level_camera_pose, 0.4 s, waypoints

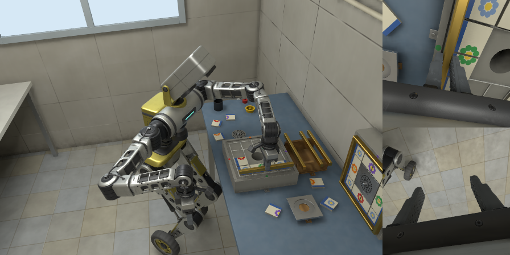R -84 998 757, 0 100 0, 11 0 -99, 74. L 265 1029 1019, 0 100 0, -14 0 99, 13. Base. Camera 1161, -5 61 79, 100 8 0
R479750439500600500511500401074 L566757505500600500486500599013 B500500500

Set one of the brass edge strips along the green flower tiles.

L565758504500600500487500599000
